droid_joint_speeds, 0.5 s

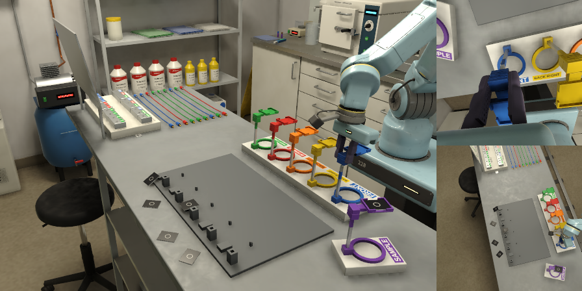R joints -65 30 -65 126 31 47 139, 457 92 169, 14 0 -99, 1 -100 0, 23. Torso joints 579. Base. Camera 1141 680 612, -45 -78 -44, -87 50 -1

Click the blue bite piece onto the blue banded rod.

[0.07, 0.03, 0.07, 0.03, 0.10, -0.06, -0.06, 1.00, 0.000, 0.000, 0.000, 0.000]
